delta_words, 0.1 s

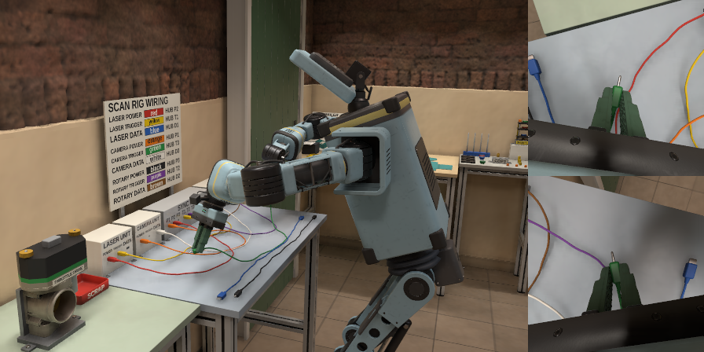R 30 542 1959, -5 91 42, 99 -1 13, 12. L -186 541 1389, -32 91 -27, -63 1 78, 12. Base. Camera 1454, 0 23 97, 100 -1 0

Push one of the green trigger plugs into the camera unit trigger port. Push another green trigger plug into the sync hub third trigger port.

R left 45 near 17 ccw 10 close 12 L left 27 up 1 away 35 tipaway 1 cw 9 close 12 B500500500
